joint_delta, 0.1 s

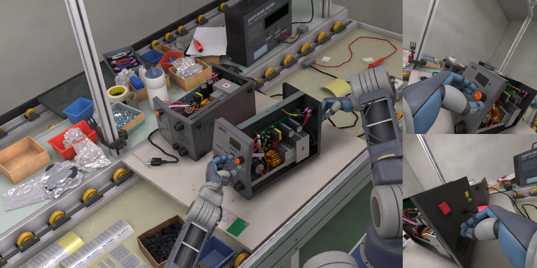R joints 46 70 -23 68 87 99 -62, 641 -480 922, 11 93 -36, 99 -12 0, 0, tips 12 36 105, 18 43 106, 3 42 106, -11 42 102. L joints 48 106 85 114 41 -7 -72, 691 -117 967, -16 -97 -21, -97 19 -15, 28, tips 13 -19 105, 18 -60 106, 3 -60 105, -11 -60 102. Torso joints 540. Camera -119 717 2020, 58 -52 -62, -73 -68 -11

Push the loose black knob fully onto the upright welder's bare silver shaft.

Rt501505499i499497499m500499500r500500501 L500500500500500501500500t500501501i500500500m500500500r500501500
